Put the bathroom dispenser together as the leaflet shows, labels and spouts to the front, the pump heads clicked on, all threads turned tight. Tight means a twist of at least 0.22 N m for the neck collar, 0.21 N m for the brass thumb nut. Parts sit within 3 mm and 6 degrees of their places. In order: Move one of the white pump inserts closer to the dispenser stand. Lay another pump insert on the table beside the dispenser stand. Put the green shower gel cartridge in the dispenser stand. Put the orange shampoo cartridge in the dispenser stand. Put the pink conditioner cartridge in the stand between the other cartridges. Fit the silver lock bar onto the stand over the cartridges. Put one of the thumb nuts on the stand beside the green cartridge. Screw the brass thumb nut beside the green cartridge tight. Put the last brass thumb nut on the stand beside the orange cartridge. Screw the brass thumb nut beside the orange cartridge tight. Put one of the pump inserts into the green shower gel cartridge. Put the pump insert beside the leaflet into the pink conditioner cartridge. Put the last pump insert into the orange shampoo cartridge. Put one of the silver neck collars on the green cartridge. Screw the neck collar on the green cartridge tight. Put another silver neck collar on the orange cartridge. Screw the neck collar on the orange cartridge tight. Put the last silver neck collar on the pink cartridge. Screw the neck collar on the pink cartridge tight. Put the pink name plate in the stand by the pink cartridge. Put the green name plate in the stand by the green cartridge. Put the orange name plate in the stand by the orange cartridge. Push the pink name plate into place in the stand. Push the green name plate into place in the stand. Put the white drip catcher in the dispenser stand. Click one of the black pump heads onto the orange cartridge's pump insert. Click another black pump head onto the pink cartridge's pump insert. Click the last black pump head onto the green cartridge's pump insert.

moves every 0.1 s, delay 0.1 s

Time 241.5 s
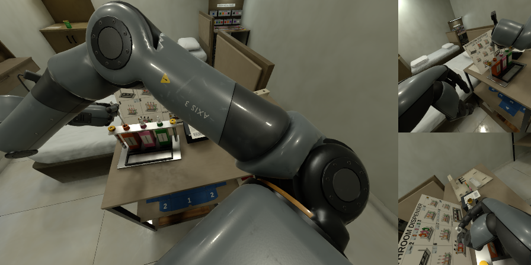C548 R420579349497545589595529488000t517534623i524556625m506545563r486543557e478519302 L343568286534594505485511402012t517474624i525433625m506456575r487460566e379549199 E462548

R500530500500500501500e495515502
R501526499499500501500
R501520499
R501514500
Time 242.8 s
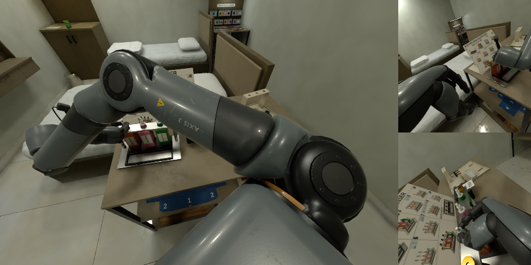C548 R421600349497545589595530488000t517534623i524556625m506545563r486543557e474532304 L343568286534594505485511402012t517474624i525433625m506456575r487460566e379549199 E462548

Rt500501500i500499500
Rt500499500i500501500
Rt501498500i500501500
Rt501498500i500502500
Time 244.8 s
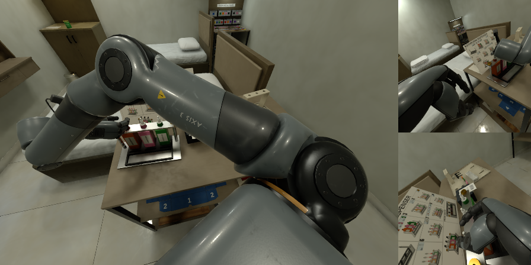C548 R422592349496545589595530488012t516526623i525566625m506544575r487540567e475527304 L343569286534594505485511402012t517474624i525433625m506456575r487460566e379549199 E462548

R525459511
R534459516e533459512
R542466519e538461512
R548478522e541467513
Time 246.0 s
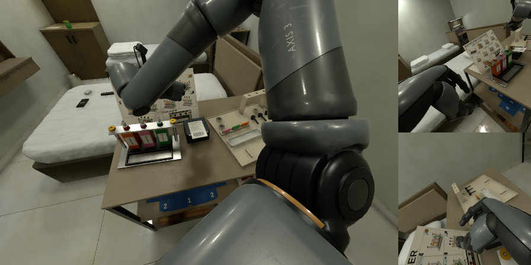C548 R481572376496546589595530488012t516526624i525566625m506544575r487540567e527497322 L343569286534594506485511402012t517474624i525433625m506456575r487460566e379549199 E462548

R554500525e567528515
R555500524e567534509
R555501524e565538502
R554505524e559540496
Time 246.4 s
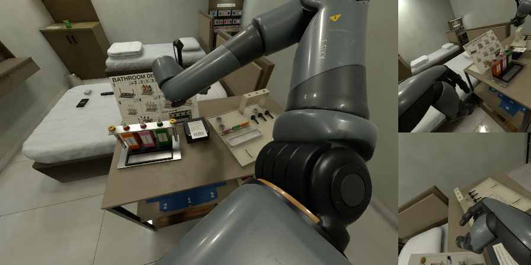C548 R504572387496547588595530488012t516526624i525566625m506544575r487540567e556509329 L343568286534594505485511402012t517474624i525433625m506456575r487460566e379549199 E462548

R553510524e549537490
R546512521e538528487
R535512516e526519488
R522508509e515511492
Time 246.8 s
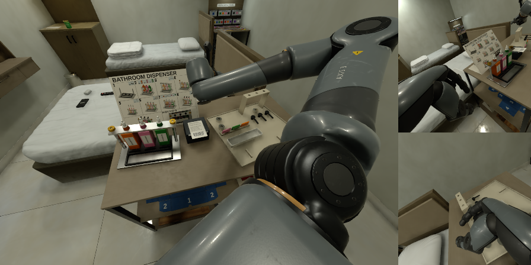C548 R526577397497547588595530488012t516526624i525566625m506544575r487540567e578525325 L343568286534594505485511402012t517474624i525433625m506456575r487460566e378549198 E462548

R508503503
R501501500
R499500500
hold
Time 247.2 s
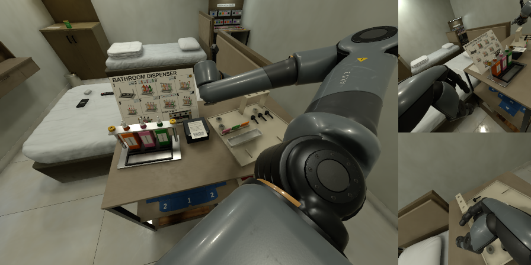C548 R530578398497546589595530488012t516526623i525566625m506544575r487540567e583527323 L343569286534594505485511402012t517474624i525433625m506456575r487460566e379549199 E462548

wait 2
R500500500
R501503500500502502500
R503508501499504506500
R504513503499506510500
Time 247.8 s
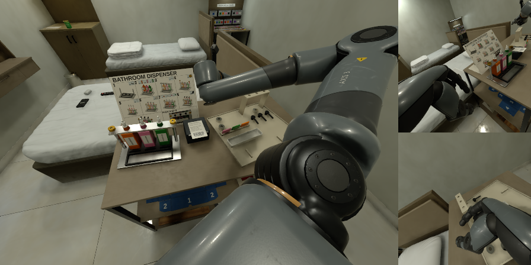C548 R530579398497546589594531487012t516526623i525566625m506544575r487540567e583527323 L343569286534594505485511402012t517474624i525433625m506456575r487460566e379549199 E462548

R506519503498510514500
R508524503498513518500e501506501
R509528502497517521500e504508500
R510531500497521524500e503507500
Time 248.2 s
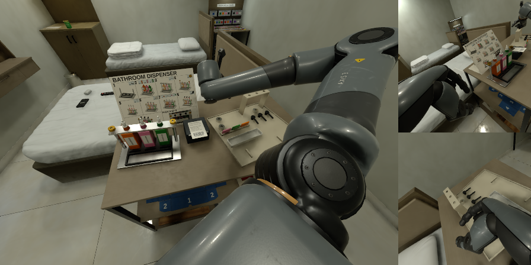C548 R532587400500548588583549473012t516526623i525566625m506544575r487540567e583529323 L343569286534594505485511402012t517474624i525433625m506456575r487460566e379549199 E462548

R510533499497525527500e504506499
R509534497497529529500e504507499
R508534495496533529500e504505498
R506533494496537530500e504505498
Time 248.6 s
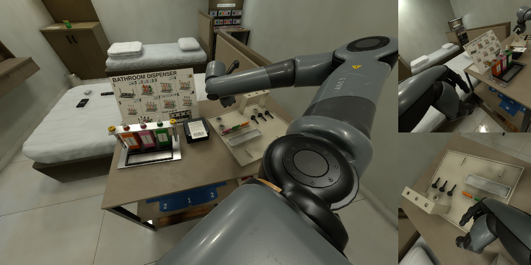C548 R537602399513554583542573446012t516526623i525566625m506544575r487540567e584532323 L343569286534594505485511402012t517474624i525433625m506456575r487460566e379549199 E462548

R503529493496540530500e505505497
R500526493495542530500e505504497
R497522494494544530500e505504497
R495517496493545528500e505503496
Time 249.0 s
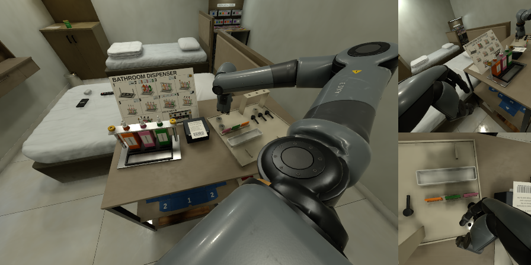C548 R539616395531569565470572438012t516526623i525566625m506544575r487540567e586534322 L343568286534594505485511402012t517474624i525433625m506456575r487460566e379549199 E462548

R493511499492544527500e505503496
R491506502492543526500e505502496
R491502504492541524500e505502496
R491498507492537522500
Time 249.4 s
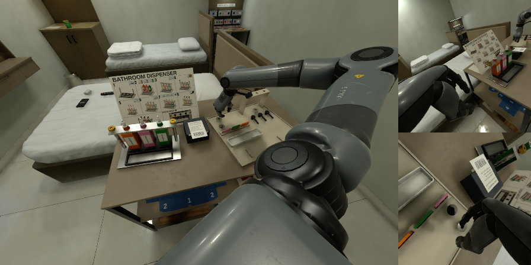C548 R536622393533589533413542474012t516526623i525566625m506544575r487540567e588535321 L343568286534594505485511402012t517474624i525433625m506456575r487460566e379549198 E462548

R492496509492533520500
R493494511493529518500
R495494510494525516500
R497493508495520513500
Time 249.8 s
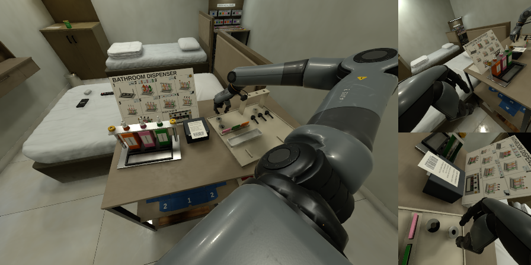C548 R531621396514599508403512521012t516526623i525566625m506544575r487540567e589535320 L343569286534594505485511402012t517474624i525433625m506456575r487460566e379549198 E462548

R498494506496514509500
R499497505498508505500
R499499502499504502500
hold
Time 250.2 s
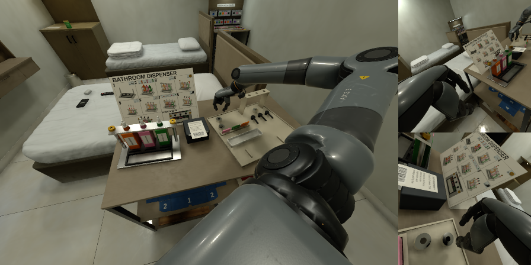C548 R530619399501600500410501543012t516526623i525566625m506544575r487540567e589535319 L343568286534594505485511402012t517474624i525433625m506456575r487460566e379549199 E462548

hold
hold
Rt500499500i500503500m500500501
Rt500490502i501514502m500502514
Rt500476502i502527502m500513534
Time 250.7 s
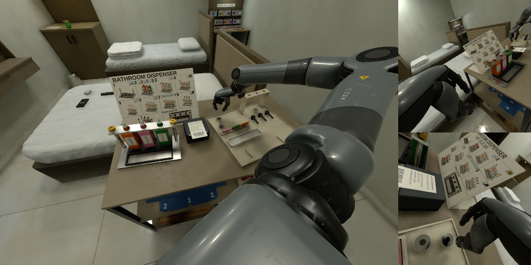C548 R530619399500600500410500544013t516526624i525567625m506544575r487540567e590535319 L343568286534594505485511402012t517474624i525433625m506456575r487460566e379549199 E462548

Rt500466499i503534498m500543546
Rt501470497m500555536
Ri501515496m500550517
Rm500528502
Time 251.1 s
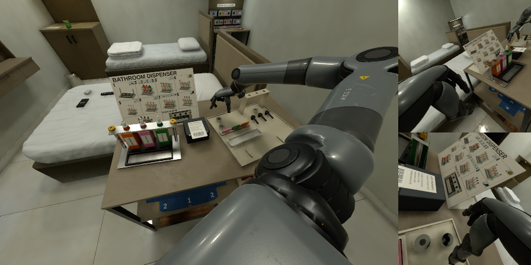C548 R530619399500600500410500544084t517492623i528599626m506588625r487540567e590535319 L343568286534594505485511402012t517474624i525433625m506456575r487460566e379549199 E462548

Rt500497499m500512499
hold
Rm500502500
R500501500t500507501i500498500m500498500
R501509499t500513501i499493501m500492500
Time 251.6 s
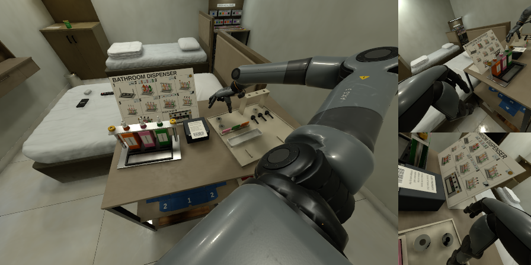C548 R530619399500600500410500544096t517488622i529606623m506606624r487540567e590535319 L343568286534594505485511402012t517474624i525433625m506456575r487460566e379549199 E462548

R502519498t500517501i499489501m500488500
R502523498499500501500t500515501i499485501m500488500
R502522499t500514500i499487500m500488500
R501515499499500500500t500506500i499488500m500488500
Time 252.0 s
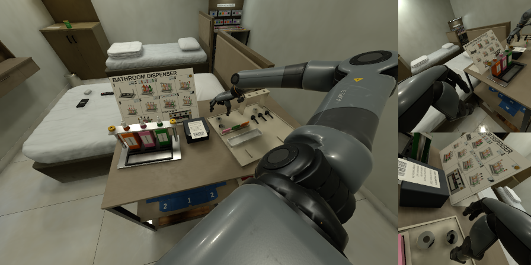C548 R530626399500600499410500544075t517504623i528595625m506596624r487540567e589537320 L343568286534594505485511402012t517474624i525433625m506456575r487460566e379549199 E462548

R500506499t500504500i499489500m500488500
Rt500504500i499495500m500495500
Ri500495500m500495500
Rt500502500i500499500m500499500
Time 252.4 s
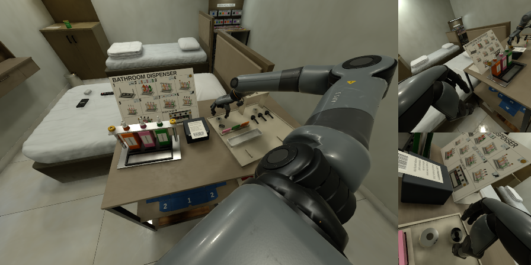C548 R530630398500600498410501544054t517511623i527581625m506582624r487540567e589539321 L343569286534594505485511402012t517474624i525433625m506456575r487460566e379549199 E462548

Rt499499500
Rt500502500i500499500m500499500
Rt500508499i500496499m500496499r500500498
R500500500t500501500i500499500m500499500r500500501
R500508500m500499500r500500501
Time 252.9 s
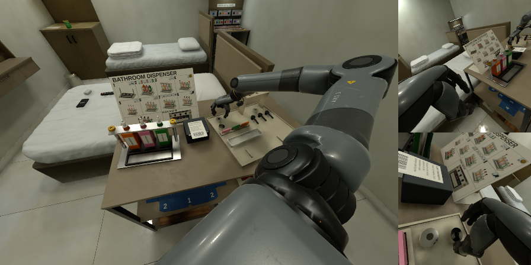C548 R530630398500600498410501544045t517517623i526578624m506579624r487540566e589539321 L343569286534594505485511402012t517474624i525433625m506456575r487460566e379549199 E462548

R500517501r500500501
R501520501
R500517500
R500510500
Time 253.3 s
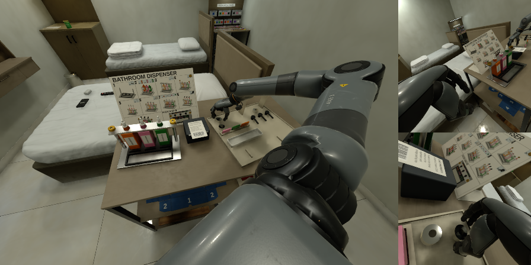C548 R530636398500600498410501544048t517514623i526579625m506579624r487540567e588542323 L343568286534594505485511402012t517474624i525433625m506456575r487460566e379549198 E462548

hold
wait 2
R500500500t500502500i500498500m500499500
Rt500505500i500495500m500495500
hold
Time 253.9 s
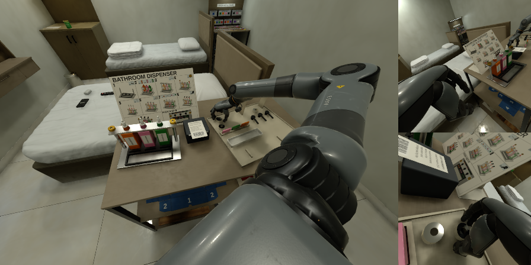C548 R530638398500600498410501544047t517515624i526578625m506579624r487540567e588544323 L343568286534594505485511402012t517474624i525433625m506456575r487460566e379549198 E462548

Rt500505500i500495500m500495500
Rt500504500i500495500m500495500
Rt500504500i500495500m500496500
Rt500504500i500495500m500495500
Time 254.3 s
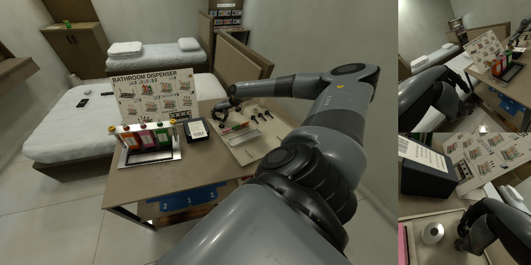C548 R530638398500600498410501544035t517521624i526572625m506572624r487540567e588544323 L343568286534594505485511402012t517474624i525433625m506456575r487460566e379549199 E462548

Rt500504500i500495500m500496500
Rt500499500i500499500m500496500
Rm500495500
Ri500501500
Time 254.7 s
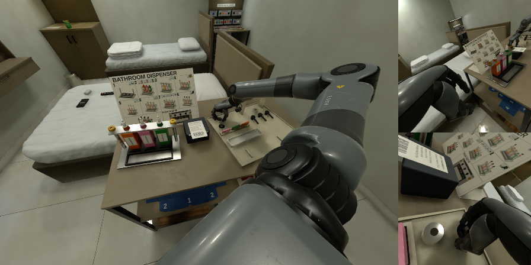C548 R530638398500600498410501544030t517521624i526569625m506568624r487540567e588544323 L343568286534594505485511402012t517474624i525433625m506456575r487460566e379549199 E462548

Rt500505499i500497499m500500499
Rt501515497i499493498m500497498r500500498
Rt501516497i499492498m500496498r500500497
R500499500t501515497m500494498
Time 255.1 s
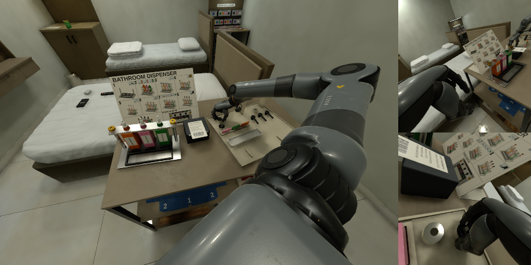C548 R530638398500600498410501544028t517523623i525568624m506567624r487540566e588544323 L343568286534594505485511402012t517474624i525433625m506456575r487460566e379549199 E462548

R499492499t502517496i499491498m500493498r500500497
R496482497500498500500t502518496i499490498m500492498r500500497
R487475492500491500500
R477472486500483499500r500500497
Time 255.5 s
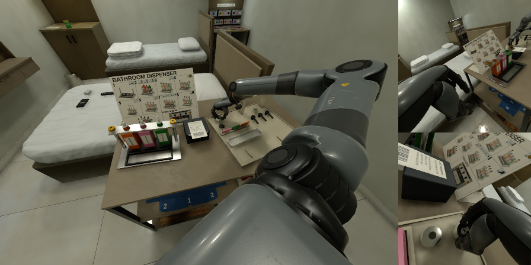C548 R529633397500600498409501541027t517524623i525568625m506566624r487540562e588542322 L343568286534594505485511402012t517474624i525433625m506456575r487460566e378549198 E462548

R469469483500478500500t502519495i499489497m500492497
R463466480500474500500t502521494i499488497m500491496r500500497
R461465478500472500500t503524493i499487496m500489495r500501497
R462464478500472500500t503525492i499486496
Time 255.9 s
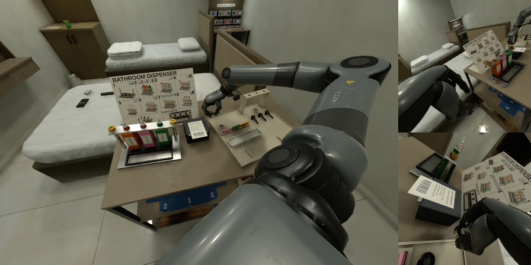C548 R515619390501600499400501507026t517524623i525568625m506566624r487540559e587540323 L343568286534594505485511402012t517474624i525433625m506456575r487460566e379549198 E462548

R462464478499472500500
R462463478499472500500r500501499e481507517
R462463479500471500500e477506518
R463462479500471500500
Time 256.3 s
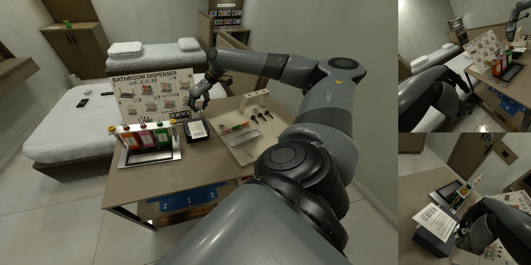C548 R498602380501600500407501464026t517524623i525568625m506566624r487542557e581542329 L343568286534594505485511402012t517474624i525433625m506456575r487460566e378549198 E462548

R461465478499472500500
R459470477499472500500
R455480475500472500500
R452489473500472500500
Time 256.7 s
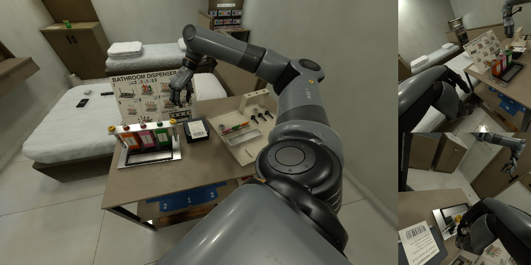C548 R480588370501600500431500428026t517524623i525568625m506566624r487542557e567546338 L343568286534594505485511402012t517474624i525433625m506456575r487460566e378549199 E462548

R453496473500472499500e448507513
R456502475500474499500e447504510
R466508481500481500500
R479512488500489501500
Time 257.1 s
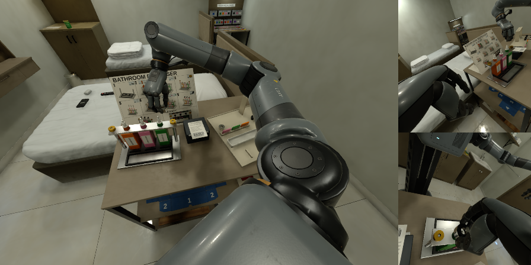C548 R460587359502600500466501406026t517524623i525568625m506566624r487542557e544550344 L343569286534594505485511402012t517474624i525433625m506456575r487460566e379549198 E462548

R490509494500495501500t502523493i499487496m500490496r500501500
Rt502520495i499488497m500491497
Rt502517496i499490498m500493498
hold
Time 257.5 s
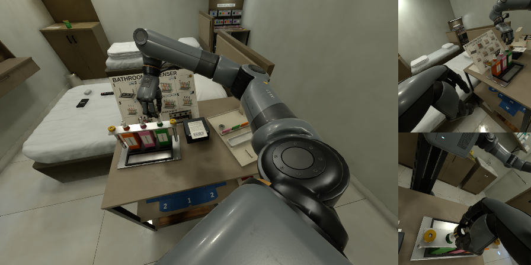C548 R456590357501600500472501404026t517524623i525568625m506566624r486543557e537552344 L343569286534594505485511402012t517474624i525433625m506456575r487460566e378549198 E462548

Ri499490497
hold
hold
R500509500498500499500
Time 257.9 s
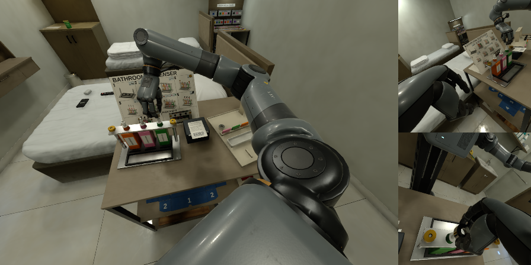C548 R456590357501600500472501404027t516524623i525568625m506566624r486543557e538552344 L343569286534594505485511402012t517474624i525433625m506456575r487460566e379549198 E462548

R499517500497500497500
R499517500
R499513501499500499500
R500510500
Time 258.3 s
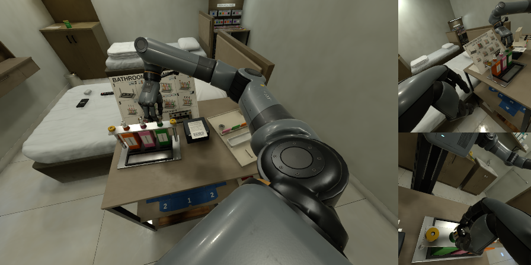C548 R456596357504600497472499404027t516524623i525568625m506566624r486543557e536555344 L343569286534594505485511402012t517474624i525433625m506456575r487460566e379549198 E462548

R501509500
R501508500
R500508500
hold
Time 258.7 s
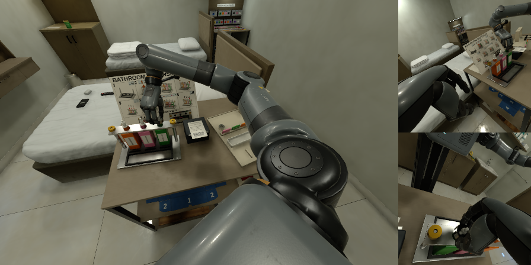C548 R456600357504600497472498404027t516524623i525568625m506566624r486543557e536557344 L343569286534594505485511402012t517474624i525433625m506456575r487460566e379549199 E462548

R500502500t502519495
Rt502522494i499488497m500492497
Rt503524493i499487496m500490496
Rt503525492
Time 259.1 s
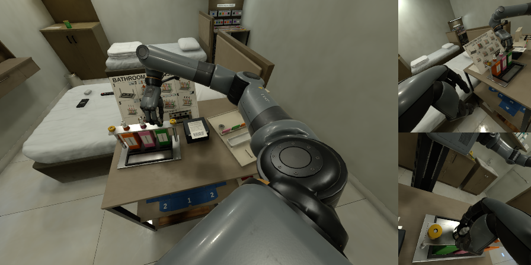C548 R456601357504600497472498404026t517524623i525568624m506566624r486543557e535557344 L343569286534594505485511402012t517474624i525433625m506456575r487460566e378549199 E462548

Rt503522494i499488497m500491497
Rt502517496i499490498m500493498
hold
R501500500501507501500t502515497i499491498m500494498
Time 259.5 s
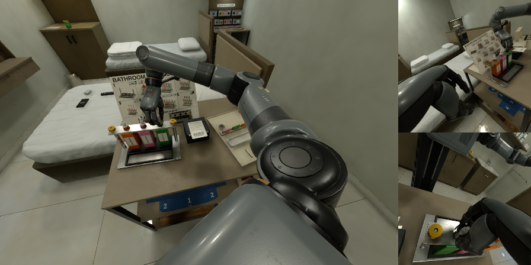C548 R456601357504600497472498404026t517524623i525568625m506566624r486543557e536557344 L343569286534594505485511402012t517474624i525433625m506456575r487460566e379549199 E462548

R501500501503519502500t502514497e524496500
R502500501503532502500t502515497
R502501500502543501500t502516496i499490497m500493497
R502501500500550500500t502518495e548487492
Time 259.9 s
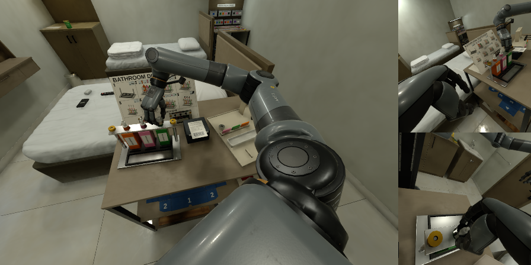C548 R456601357502600500440501420027t516524624i525568625m506566624r486543557e545556344 L343569286534594505485511402012t517474624i525433625m506456575r487460566e379549199 E462548

R501501501500552500500t503519495i499490497m500492497
R501501500500550500500t503518495
R502501499500547501500t503517496
R502501499500545501500m500492497
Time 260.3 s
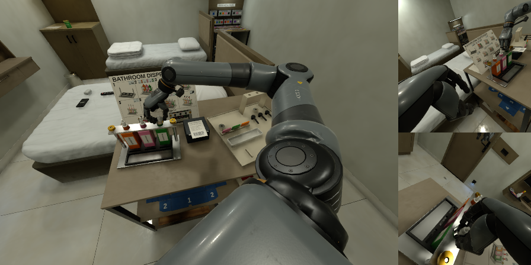C548 R456601357502600499401502483026t516524623i525568624m506567624r486543557e563549340 L343568286534594505485511402012t517474624i525433625m506456575r487460566e379549199 E462548

R501500499500544500500
R501500498501543500500e503509499
R501501499501546500500
R500501499500550500500
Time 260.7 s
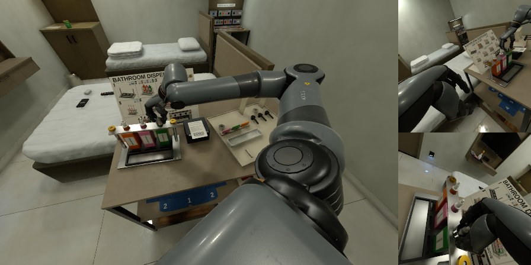C548 R456602356501600499412501548027t517524623i525568624m506566624r486543557e569549337 L343569286534594505485511402012t517474624i525433625m506456575r487460566e379550199 E462548

R500501500500551500500
R499501500501552499500e461515513
R499501500501552499500e453507513
R499500500500552499500
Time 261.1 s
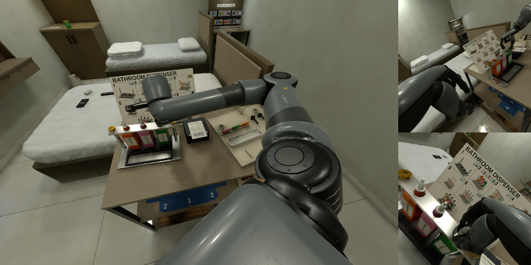C548 R456601356499600499471501596026t517524623i525568624m506566624r486543557e558555341 L343568286534594505485511402012t517474624i525433625m506456575r487460566e378549198 E462548

R499500499500551499500e449495507
R498501499500551499500e451478504
R498501499500552499500e453468500 L500500499e500497499
R499500499500551498500e456464496 Le501500499
